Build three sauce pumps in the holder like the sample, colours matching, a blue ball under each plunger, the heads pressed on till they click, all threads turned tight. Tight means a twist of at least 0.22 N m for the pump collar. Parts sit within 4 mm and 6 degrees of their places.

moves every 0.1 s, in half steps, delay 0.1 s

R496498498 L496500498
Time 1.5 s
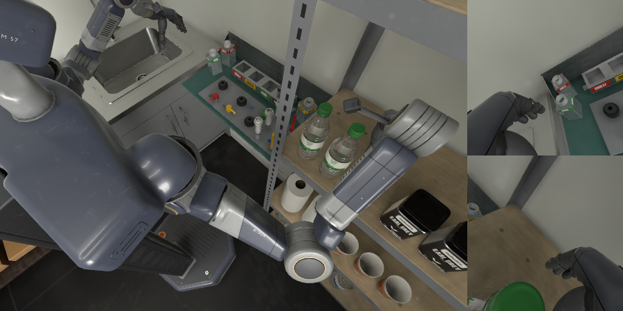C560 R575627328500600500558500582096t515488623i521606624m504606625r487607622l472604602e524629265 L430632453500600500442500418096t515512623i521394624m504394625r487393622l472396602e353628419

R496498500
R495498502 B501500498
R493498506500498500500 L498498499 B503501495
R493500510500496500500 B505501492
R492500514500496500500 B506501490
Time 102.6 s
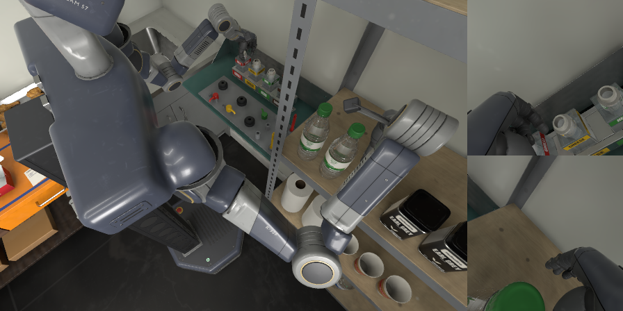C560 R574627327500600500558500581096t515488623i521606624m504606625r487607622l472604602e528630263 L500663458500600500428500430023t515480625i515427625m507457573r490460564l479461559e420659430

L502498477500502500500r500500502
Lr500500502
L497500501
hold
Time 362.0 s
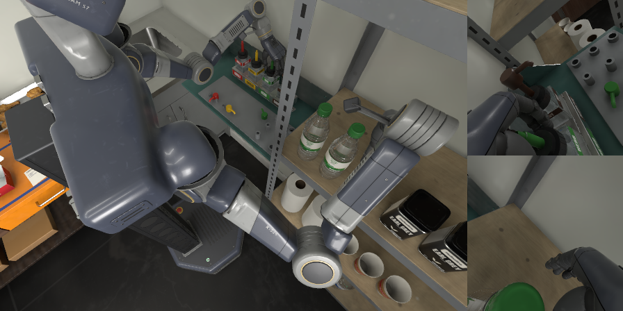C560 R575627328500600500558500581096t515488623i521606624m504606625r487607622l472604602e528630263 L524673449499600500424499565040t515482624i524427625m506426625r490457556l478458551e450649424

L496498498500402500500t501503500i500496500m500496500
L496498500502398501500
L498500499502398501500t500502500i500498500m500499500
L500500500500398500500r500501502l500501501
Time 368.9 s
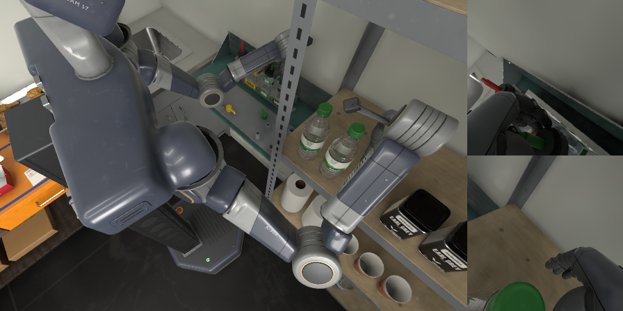C560 R575627327500600500558500581096t515488623i521606624m504606625r487607622l472604602e528630263 L525674449500600500534500406047t515485624i523423625m506422625r490460566l478461560e463650401

L497500503498530499500t500495500i500505500m500505500
L495500502498568499500t500499500i501500500m500501500
L496500500500592500500t501491499i500503500m500503499r500500499l501500499
L496500500500600500500t501483497i499506499m500507498r500500497l501500497
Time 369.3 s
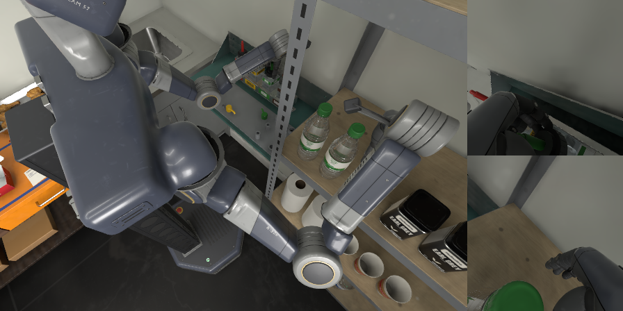C560 R575627327500600500558500581096t515488623i521606624m504606625r487607622l472604602e528630263 L525674450500600499501499400042t515483625i524426625m506426626r490460566l478461560e454657402

L498498499500602500500t501479495i499509498m500509497
L498498499500602500500i499510498r500500497l501500497
L497500501501600498500t500480495i499512497m500511497r500500497l501499497
L496498500499600497500t500480496i499512498
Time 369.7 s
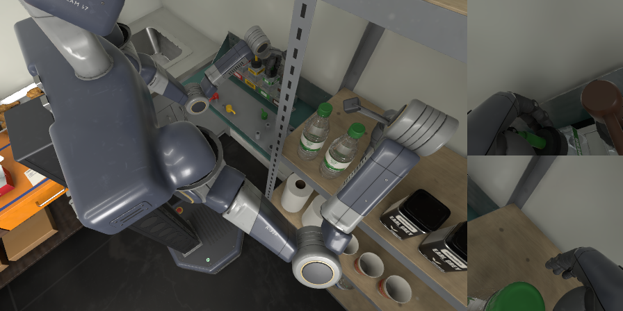C560 R575627328500600500558500581096t515488623i521606624m504606625r487607622l472604602e528630263 L525674449499600500431499428038t516480624i524426625m506426625r490460563l479461556e444663405

L496498500498602499500r500500497l500500498
L497498501500602500500m500510497r500500497l500500498
L497498501500602500500
L496498500498602499500
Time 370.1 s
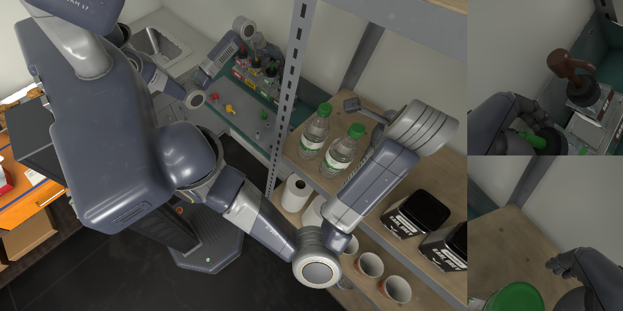C560 R575627327500600500558500581096t515488623i521606624m504606625r487607622l472604602e528630263 L524674449499600501400499495038t516481624i524427625m507427625r490460559l479461553e444659414

L495498502498602499500t500479495i498510498r500499498l500499499
L495498502498602499500
L496498500498578499500
L496498500500538500500r499499499l500499499
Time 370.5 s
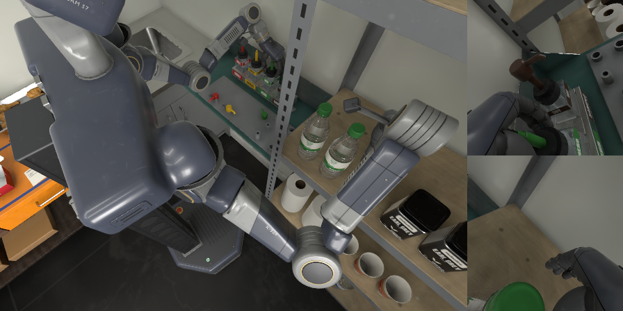C560 R575627327500600500558500581096t515488623i521606624m504606625r487607622l472604602e528630263 L524674449500600501423500564038t516480624i524427625m507427625r490459557l479460552e451647426

hold
hold
Lr500498499
hold
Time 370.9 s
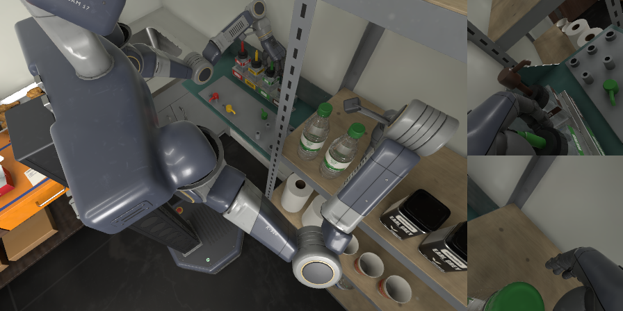C560 R575627327500600500558500581096t515488623i521606624m504606625r487607622l472604602e528630263 L524674449500600501430499571038t515480624i524427625m507427625r490458556l478459551e451646426

hold
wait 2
L496498498500498500500t500489498i499505499m500505499
L496498498500488500500t501500500i500501500m500501500
L496498498500454500500t500502500i500498500m500499500
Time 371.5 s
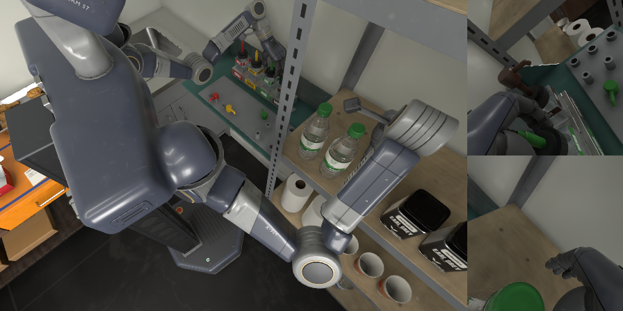C560 R575627328500600500558500581096t515488623i521606624m504606625r487607622l472604602e528630263 L524674449500600501427499568040t515481624i524427626m507426625r490457556l478459551e451647426

L496498498500418500500t500502500i500497500m500497500
L496498500500402500500t500503500i500496500m500496500
L497498501500398500500
L500500500500398500500
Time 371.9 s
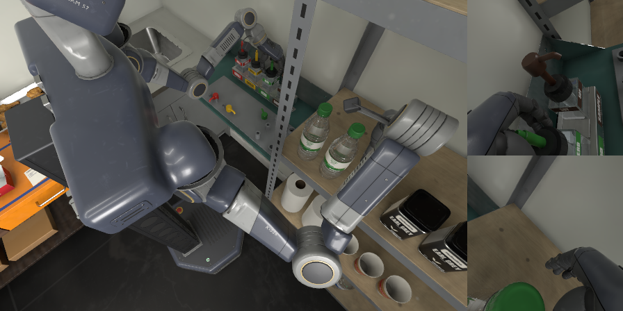C560 R574627327500600500558500581096t515488623i521606624m504606625r487607622l472604602e528630263 L524674449499600500400499507047t515485624i524423626m507422625r490457556l478459551e444659415

L500500500500398500500r500501501l500501501
L500500500500398500500t500499500r500501502l500501504
L498500499500398500500t500499500r500502506l500501503
L498498499500400500500r500501504l501501506
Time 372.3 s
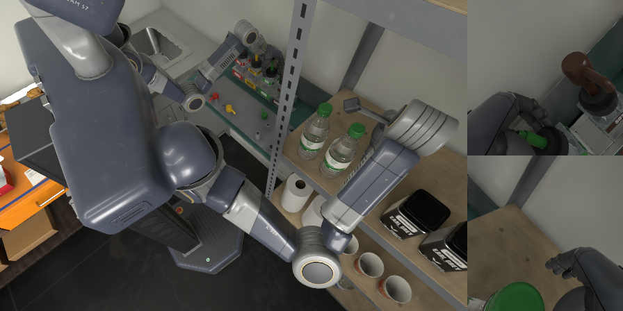C560 R575627327500600500558500581096t515488623i521606624m504606625r487607622l472604602e528630263 L524674449500600499424499435047t515485625i524422626m507422625r490458558l478460554e443663406

L498498499500400500500r500501507
L499500502499398502500l501501504
L499500502499398502500r500501503l500500502
L497498501501398503500r500500502l500500501
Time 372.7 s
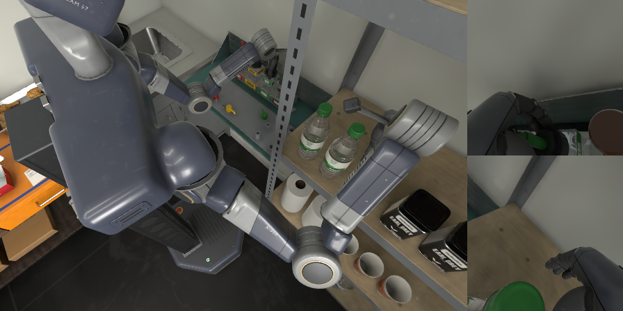C560 R575627327500600500558500581096t515488623i521606624m504606625r487607622l472604602e528630263 L524674450500600499490499401047t515484625i524422626m507422625r490460565l479461559e454658402

L496498500501404503500
L496498498500442500500r500500501
L496498500500480500500
hold
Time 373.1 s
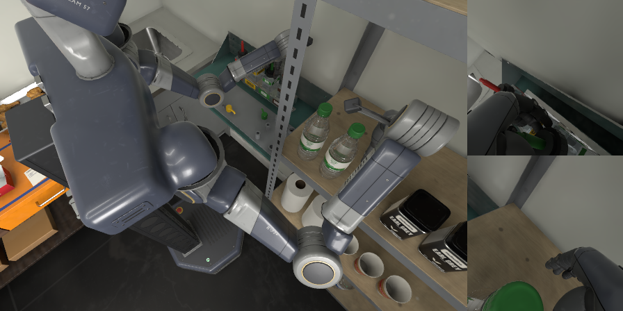C560 R575627327500600500558500581096t515488623i521606624m504606625r487607622l472604602e528630263 L524674449500600500535500406047t515484625i524422626m507422625r490460566l478461559e463650401

hold
L497500501501504498500t500495500i500505500m500505500
L500500500501514498500
L500500500499548497500t500495500i500506500m500505500
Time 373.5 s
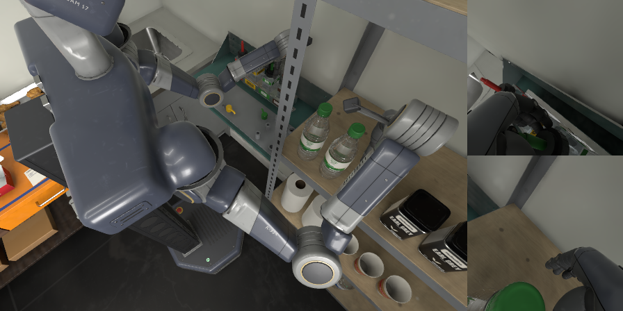C560 R575627327500600500558500581096t515488623i521606624m504606625r487607622l472604602e528630263 L524674449500600500531500405042t515482625i524426626m507425626r490460566l478461559e462651401

L497500501498584499500t500501500i500503500m500501500
L496500500500600500500t500493499i499504499m500504499r500500499
L496500500500602500500t500484497i499506499m500507498r500500497l500500497
L496500500500602500500t500478495i499509498m499510497l501500497
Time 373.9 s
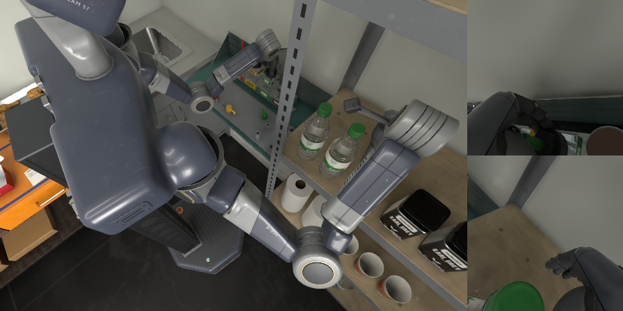C560 R574627327500600500558500581096t515488623i521606624m504606625r487607622l472604602e528630263 L525674449500600499463499407039t516481625i524428625m507427625r490460565l478461559e450661402

L496500500501600498500r500500497
L496500500499600497500t500479495i499511498m500511497r500500497l501499498
L497498501498602499500l501499498
L497498503498602499500r500500497l500500498
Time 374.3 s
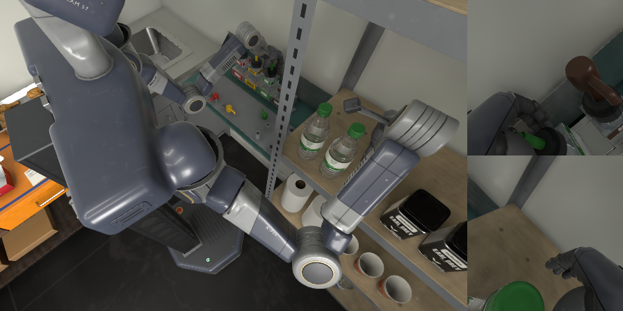C560 R575627327500600500558500581096t515488623i521606624m504606625r487607622l472604602e528630263 L524674449499600499409499459038t516480624i524428626m506427625r490460561l479460555e443663408

L497500503498602499500r500500497l500500498
L496500500498602499500
L496500500498602499500t499479495r500499497l500499498
L497500501498602499500
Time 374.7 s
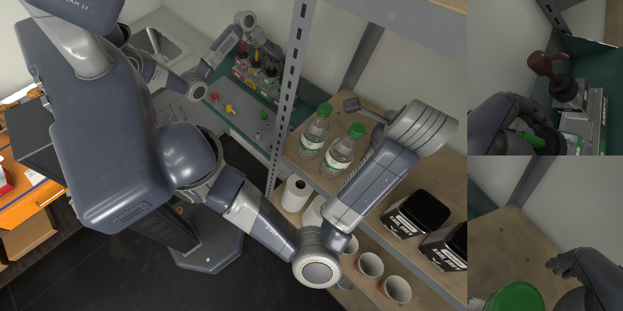C560 R574627327500600500558500581096t515488623i521606624m504606625r487607622l472604602e528630263 L524675449499600500406499533038t516480624i524428626m507427625r490460559l479460553e446655419

L497498503498596499500
L495498502500560500500r499499499l500499499
hold
Lt500483496i499509498m499510497l500499499
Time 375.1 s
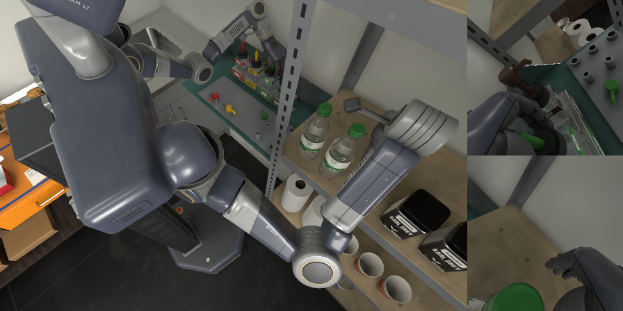C560 R575627328500600500558500581096t515488623i521606624m504606625r487607622l472604602e528630263 L524674450500600500430499572038t515480624i524428626m507427626r490458557l478458552e451646426

Lt500486497i499507498m499508497r500499499
Lt500489498i499505499m500506498
L497498501500498500500t500496500i500502500m500502500
L498498499500488500500t501500500i500499500m501499500r500501501
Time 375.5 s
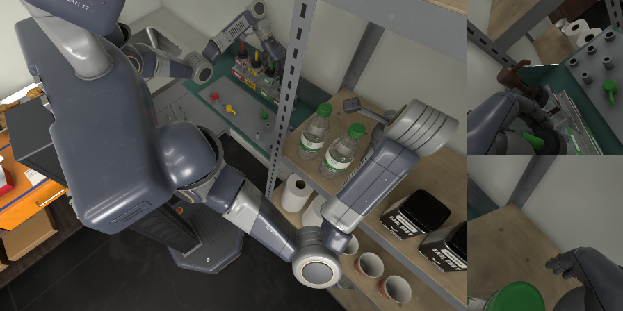C560 R575627327500600500558500581096t515488623i521606624m504606625r487607622l472604602e528630263 L524674449499600500430499571039t514481624i524428625m506426625r490458556l478458551e451646426

L498500499500454500500t500502500i500498500m500498500
L496500498500418500500t500502500i500496500m500497500
L496498498500402500500t500503500i500496500m500496500
L497498501500398500500
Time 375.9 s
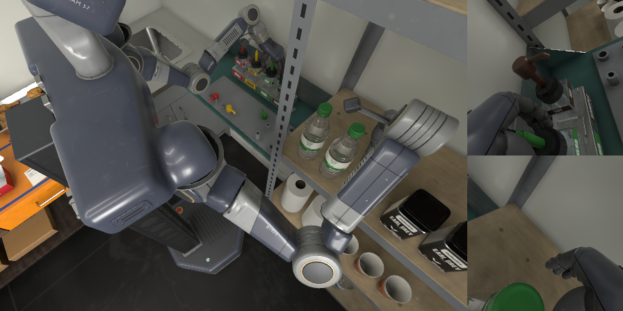C560 R574627327500600500558500581096t515488623i521606624m504606625r487607622l472604602e528630263 L524675449499600500404499526045t514484624i524424626m507423626r490459557l478458551e445657418

L498498499500398500500t500501500i500497500m500499500r500500502l500501501
L498500499500398500500t501500500i499499500l501502505
L500500500500400500500r500501506l500501503
L500500500500400500500r500501504l501502505
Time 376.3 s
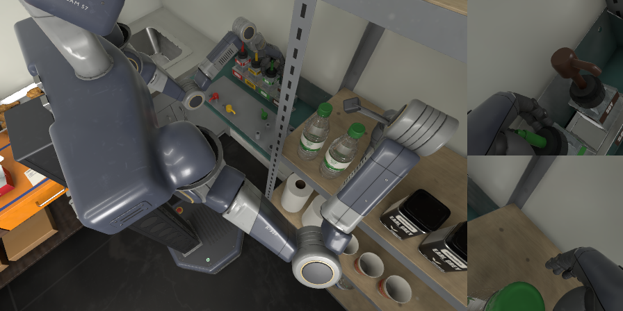C560 R575627327500600500558500581096t515488623i521606624m504606625r487607622l472604602e528630263 L524675449500600499412499452048t515485624i524422626m507422626r490459560l478460554e442663408

L500498500500398500500l500501504
L498500499500398500500r500500502
L497500501500398500500r500500502
L497500501499398502500r500500502l501500502
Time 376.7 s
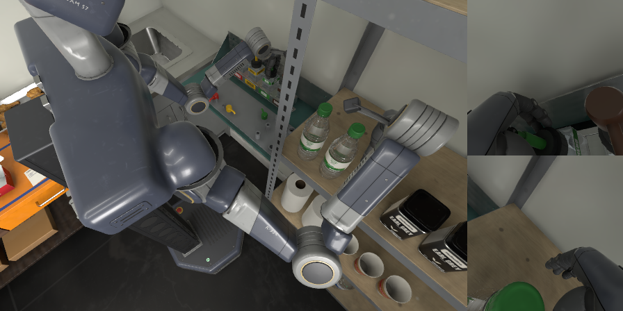C560 R575627327500600500558500581096t515488623i521606624m504606625r487607622l472604602e528630263 L524675449501600499471499404048t515485624i524422625m507422626r490460564l478461558e450661402

L497498501499398502500r500500502
L497498501501406503500r500500502
L498498499502442501500
L496498500500480500500
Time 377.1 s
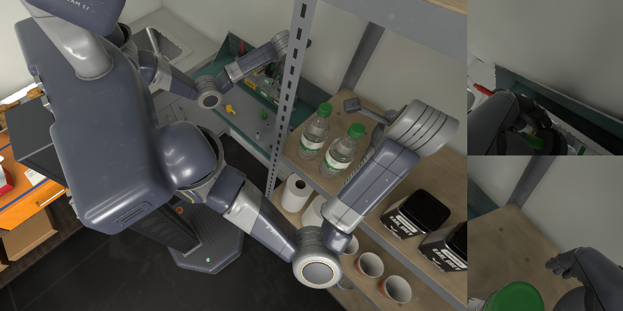C560 R575627327500600500558500581096t515488623i521606624m504606625r487607622l472604602e528630263 L525675449501600500533500406048t515485624i524422625m507422626r490460566l479461560e462650401

L495498502500496500500
hold
hold
L498500499498504499500t500496500i500504500m500505500
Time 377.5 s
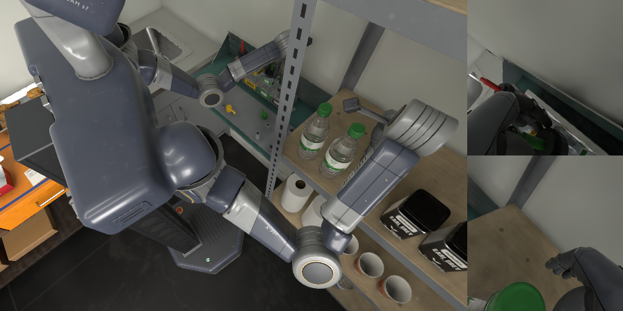C560 R574627327500600500558500581096t515488623i521606624m504606625r487607622l472604602e528630263 L524674450501600500535500406048t515485624i524422625m507422626r490460566l479461560e463650401

L499500497498516499500t500495500i500505500
L496500498499548502500t500495500i500505500m500506500
L496500500500582500500t500499500i500505500m500501500
L496500500498598499500t500497499i500502499m500503499
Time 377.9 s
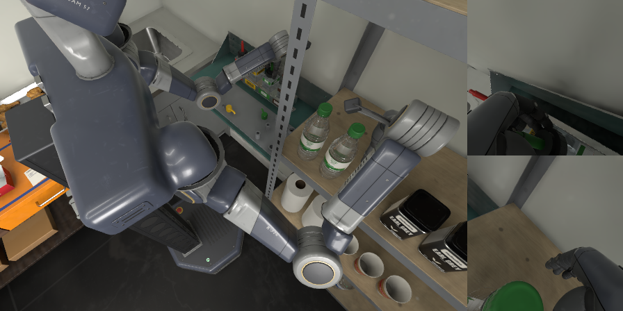C560 R575627327500600500558500581096t515488623i521606624m504606625r487607622l472604602e528630263 L525675449500600499501499400041t516482625i524427626m507426626r490460566l479461560e456656401

L496500500500602500500t500488498i500505499m500506498r500500498l500500498
L496500498500602500500t500480496i499508498m499509497r500500497l500500497
L496500498500602500500t500479495i499509498m499510497
L496500500499602497500i499510498m499511497r500500497l501500497
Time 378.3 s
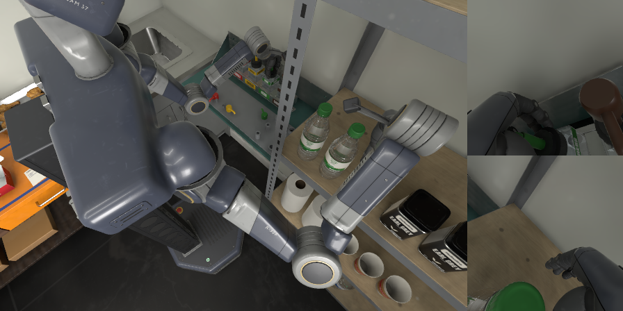C560 R575627327500600500558500581096t515488623i521606624m504606625r487607622l472604602e528630263 L525675449499600499431499428038t516480624i524427625m506426625r490460563l479461557e445663404

L496498500499600497500m500511497r500500497
L497498503498600499500l501499498
L497498503498602499500t499481496r500500497l500500498
L497498501498602499500
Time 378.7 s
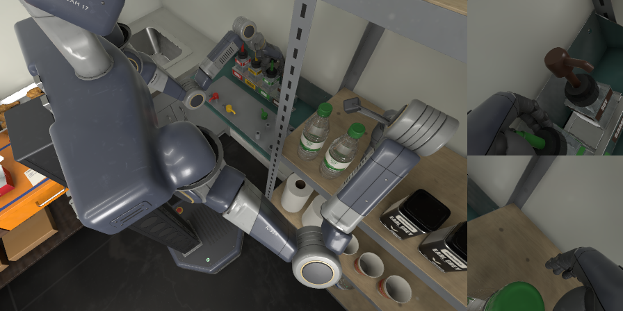C560 R575627327500600500558500581096t515488623i521606624m504606625r487607622l472604602e528630263 L524675449499600500400499496038t516480624i524427625m506426625r490460560l479460555e443661413

L497498501500602500500r500499497l500500498
L496498500498602499500
L495498502498594499500
L495498502498560499500t500480495r499499499l500499498
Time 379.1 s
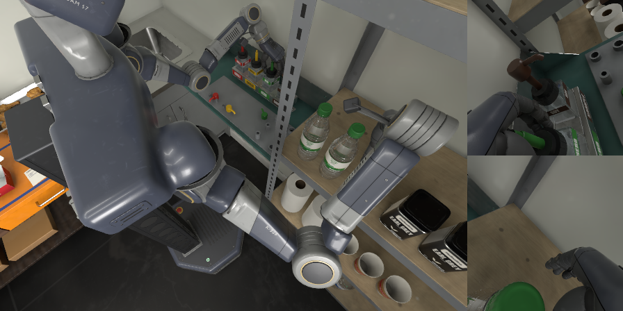C560 R575627328500600500558500581096t515488623i521606624m504606625r487607622l472604602e528630263 L524675449499600501424499565038t516480624i524428625m506427625r491459558l479460553e450648425

hold
L496498498
Lr500499499l500499499
hold
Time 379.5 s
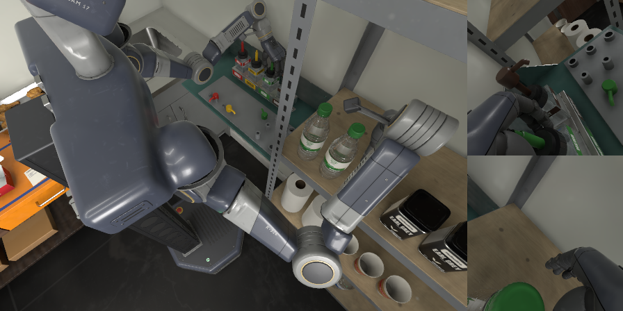C560 R574627327500600500558500581096t515488623i521606624m504606625r487607622l472604602e528630263 L524675449499600500430499572038t515480624i524428625m506427625r490458557l478459551e451646426

Lt500485497i499507499m500508498
L498498499500498500500t500495499i500502499m500503499
L498498499500488500500t500501500i500499500m500499500r500501501l500501501
L498498499500454500500t500502500i500498500m500498500
L496498498500418500500t500503500i500497500m500497500
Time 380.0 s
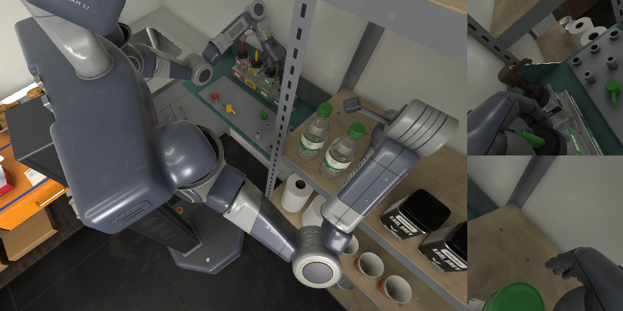C560 R575627328500600500558500581096t515488623i521606624m504606625r487607622l472604602e528630263 L524675449499600500420499560042t515482624i524426625m506425625r490459557l478459551e449650424

L496500500500402500500i500497500m500497500
L497500501500398500500
L498498499500398500500r500500501l501500501
L500498500500398500500i500499500r500501504
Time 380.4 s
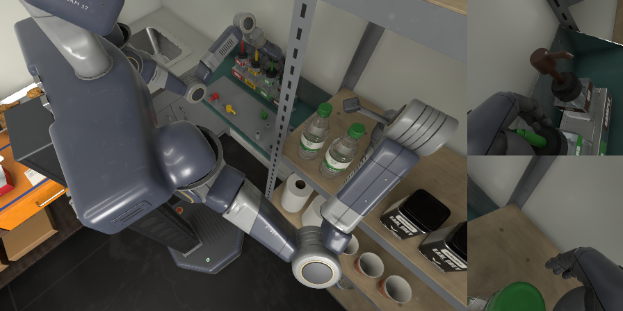C560 R574627327500600500558500581096t515488623i521606624m504606625r487607622l472604602e528630263 L524675449499600499401499488046t515484624i524423625m506422626r490459557l478459552e443661412

L500500500500398500500l500500502
L498500499500400500500r500501503l500501505
L498500499500400500500r500500502
L500500500501398503500r500500502
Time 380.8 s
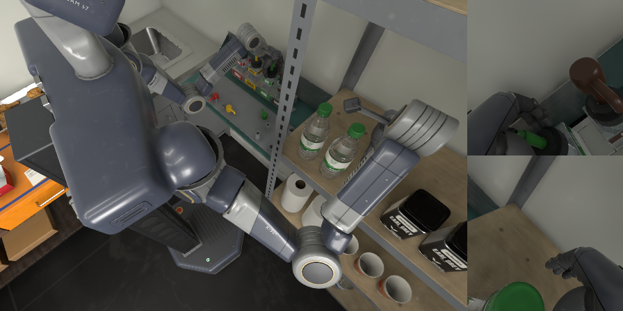C560 R575627327500600500558500581096t515488623i521606624m504606625r487607622l472604602e528630263 L524675449501600499437499423047t515484624i524423625m506422626r490460562l478460556e445663404

L499500502501398503500r500500502l501500502
L497498501499398502500r500500502
L497500501499398502500r500500502l500500502
L497498501500404500500r500500502l500500501
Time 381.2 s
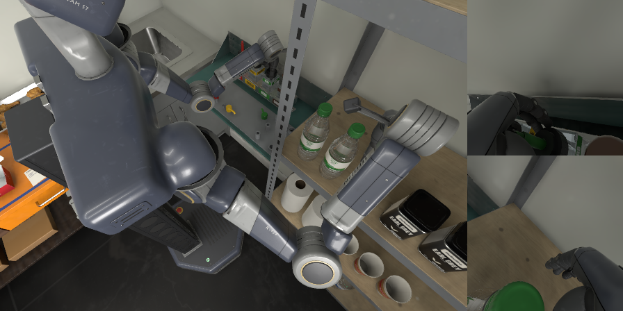C560 R575627327500600500558500581096t515488623i521606624m504606625r487607622l472604602e528630263 L525675450500600499509499400047t515484624i524423625m506422626r490460564l479461558e457655401

L496498498502442501500r500500502
L496498500502480501500l501500501
hold
hold
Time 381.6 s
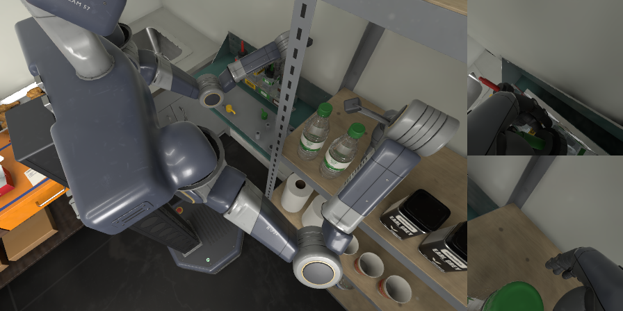C560 R575627327500600500558500581096t515488623i521606624m504606625r487607622l472604602e528630263 L525675450500600500535500406047t515484624i524423625m506422626r490460566l479461560e463650401

L496500500498504499500t500496500i500504500m500505500
L496500500498516499500t500495500
L497500501498552499500i500505500m500505500
L498498499500590500500t500501500i500504500m500501500
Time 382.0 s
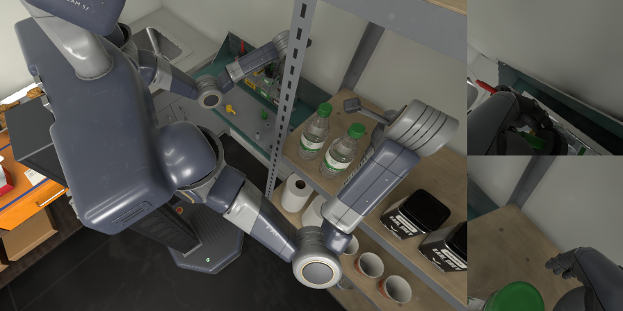C560 R575627327500600500558500581096t515488623i521606624m504606625r487607622l472604602e528630263 L525675449500600499517499401041t515482624i524426625m506426626r490460566l479461560e459654401

L496498500500606500500t500496500i499501500m500503499
L496500500500610500500t500488498i499504499m500506498r500499498l500500498
L496500498500610500500t501479496i499507498m500509497r500500497
L496500498500610500500t500480495i499510498m500509497l500500497
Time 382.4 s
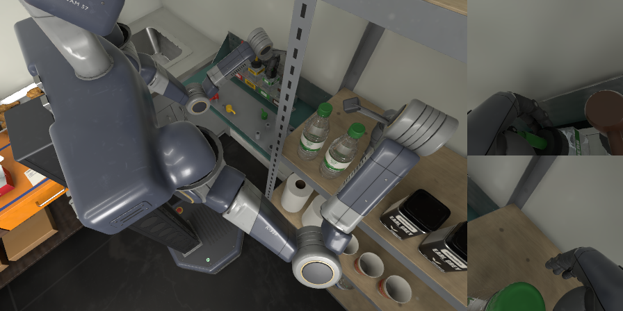C560 R574627328500600500558500582096t515488623i521606624m504606625r487607622l472604602e528630263 L524675449499600499440498420039t516480624i524426625m506427625r490460564l479461558e446663404

L498498499500610500500t500480495i499511498m500510497r500500497
L497498501499602497500t500481496r500500497l501500497
L496498500499564497500r500500497
Lr500500497l501499498
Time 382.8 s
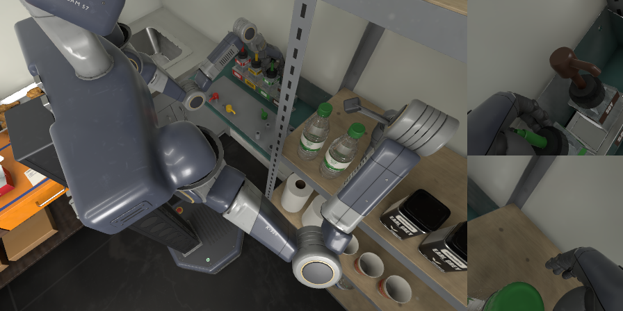C560 R575627328500600500558500581096t515488623i521606624m504606625r487607622l472604602e528630263 L524675449499600500403499476038t516480624i524426625m506427625r490460561l479460555e443662410

L496498498500504500500t500484497i499509499m500508498r500500497l500500498
Lt500487498i499507499m500507499l500500498
Lr500499498l500500498
Lt500485497i499508498m500507498l500499498
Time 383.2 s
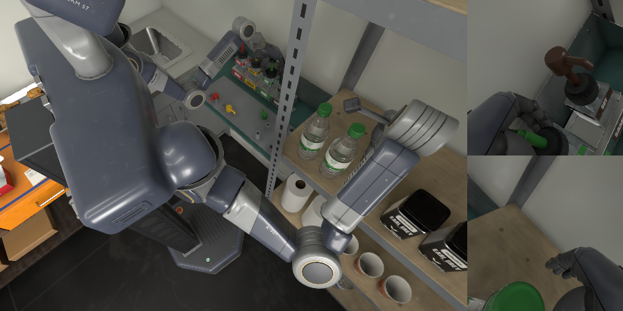C560 R575627327500600500558500581096t515488623i521606624m504606625r487607622l472604602e528630263 L524675449499600500402499478039t515481624i524426625m506427626r491460558l479460553e443662410

Lt500489498i500506499m500505498
L498498499500496500500t500496500i500502500m500502500r500501500l500500501
L498498499500488500500t500501500i500499500m500499500r500501501
L497498501500462500500t500502500i500498500m500498500
